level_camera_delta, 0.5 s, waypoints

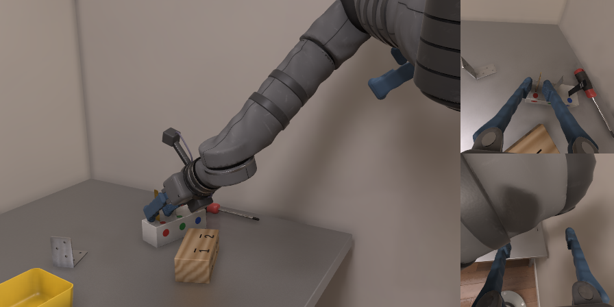R 254 75 730, -64 53 56, 49 -28 82, 124. L -142 361 845, -56 60 57, 72 0 70, 24. Camera 431, 0 28 96, 100 0 0

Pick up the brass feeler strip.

R500500500 L500500500500500500476
